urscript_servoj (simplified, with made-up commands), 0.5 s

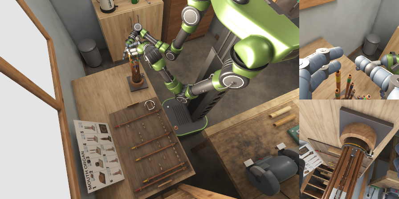R joints 49 7 101 73 -95 144, 465 -378 936, 18 66 -73, -90 -18 -39, 126, tips 0 -75 146, 12 74 147, -12 74 147. L joints -41 21 124 42 -83 82, 480 -235 1192, 66 -62 -42, -69 -73 0, 18, tips 0 18 145, 12 -17 146, -12 -19 147. Torso joints 626. Base. Camera 559 502 1911, -12 -43 -90, -96 28 0
right: servoj([0.8479, 0.1251, 1.7694, 1.2658, -1.6618, 2.5110])
right: rq_move(0)
right: set_thumb([0.000, -0.075, 0.146])
right: set_index([0.012, 0.074, 0.147])
right: set_middle([-0.012, 0.074, 0.147])
left: servoj([-0.7241, 0.3632, 2.1606, 0.7352, -1.4448, 1.4358])
left: rq_move(218)
left: set_thumb([0.000, 0.018, 0.145])
left: set_index([0.012, -0.017, 0.146])
left: set_middle([-0.012, -0.019, 0.147])
set_torso([0.626])
set_base([0.000, 0.000, 0.0000])

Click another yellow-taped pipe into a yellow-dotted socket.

right: servoj([0.8481, 0.1239, 1.7698, 1.2658, -1.6617, 2.5103])
left: servoj([-0.7136, 0.3629, 2.1925, 0.7400, -1.4772, 1.4668])
left: rq_move(226)
left: set_thumb([0.000, 0.015, 0.144])
left: set_index([0.012, -0.014, 0.145])
left: set_middle([-0.012, -0.015, 0.146])
set_base([0.000, 0.000, 0.0001])
